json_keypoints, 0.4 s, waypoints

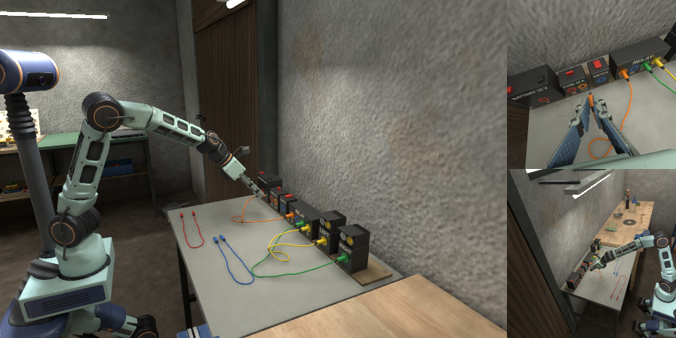R 647 56 111, 65 -4 -76, -5 -100 1, 11. Base. Camera 250 -970 559, 33 89 -30, 93 -36 -3
{"arm": {"points": [569.8, 60.4, 203.0, 648.0, 71.2, 111.3, 646.4, 40.6, 111.5]}, "base": [0.0, 0.0, 0.000]}

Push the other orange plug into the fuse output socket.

{"arm": {"points": [591.1, 68.6, 186.6, 668.2, 81.9, 95.1, 669.0, 61.5, 95.1]}, "base": [0.0, 0.2, 0.000]}
